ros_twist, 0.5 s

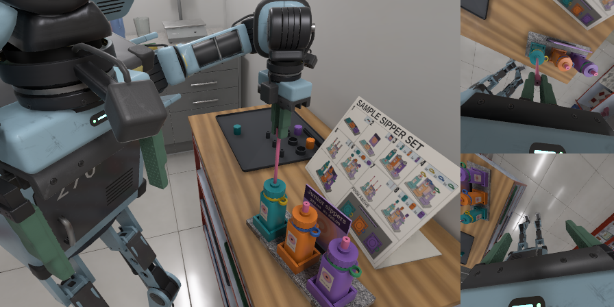R 395 -174 458, 0 0 -100, 0 -100 0, 110. L 412 241 333, 0 -1 -100, 85 -52 1, 12. Base. Camera 587 -290 658, -40 71 -57, 88 48 -2

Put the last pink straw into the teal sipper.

right_twist: {linear: {x: 0.000, y: 0.000, z: 0.000}, angular: {x: 0.00, y: 0.00, z: 0.00}}
right_gripper: {position: 0.110}
left_twist: {linear: {x: 0.000, y: -0.002, z: -0.150}, angular: {x: 0.00, y: 0.00, z: 0.00}}
left_gripper: {position: 0.000}
cmd_vel: {linear: {x: 0.000, y: 0.000}, angular: {z: 0.000}}
